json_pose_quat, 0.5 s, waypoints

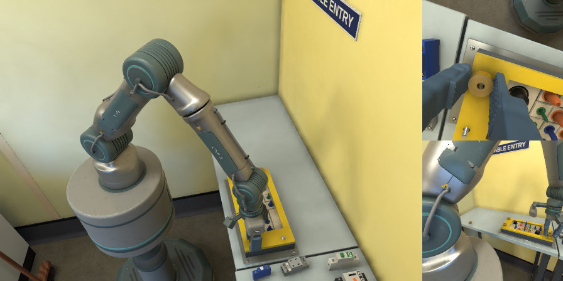R 314 -414 65, 0 0 -100, 30 95 0, 28. Base. Camera 40 -889 973, 27 69 -67, 89 -45 -11
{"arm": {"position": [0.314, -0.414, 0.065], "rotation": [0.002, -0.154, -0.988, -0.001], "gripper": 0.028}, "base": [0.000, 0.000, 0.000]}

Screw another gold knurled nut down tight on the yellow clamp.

{"arm": {"position": [0.324, -0.426, 0.062], "rotation": [-0.002, -0.694, -0.720, -0.002], "gripper": 0.000}}
